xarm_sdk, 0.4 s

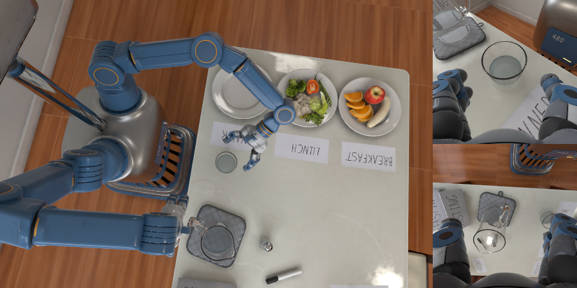R 341 -285 316, 0 0 -100, 0 100 0, 115, tips 0 -72 116, 15 70 117, -15 70 117. L 496 -23 103, -56 -60 -58, -72 69 -2, 99, tips 0 61 117, 15 -60 118, -15 -60 118. Camera 443 -215 1100, -3 21 -98, 99 15 0
right.set_servo_cartesian([341.2, -285.1, 316.1, 180.0, 0.0, -180.0])
right.set_gripper_position(850)
right.move_thumb(0.0, -71.7, 115.7)
right.move_index(15.3, 70.4, 117.4)
right.move_middle(-15.3, 70.4, 117.4)
left.set_servo_cartesian([496.1, -22.5, 102.6, -177.9, -54.6, -135.6])
left.set_gripper_position(733)
left.move_thumb(0.0, 61.1, 116.9)
left.move_index(15.3, -60.4, 117.9)
left.move_middle(-15.0, -60.3, 118.0)

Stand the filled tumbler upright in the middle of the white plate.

left.set_servo_cartesian([469.1, -50.0, 70.8, -177.8, -54.5, -135.6])
left.set_gripper_position(663)
left.move_thumb(0.0, 58.2, 115.8)
left.move_index(15.3, -56.6, 116.8)
left.move_middle(-15.0, -57.4, 116.9)
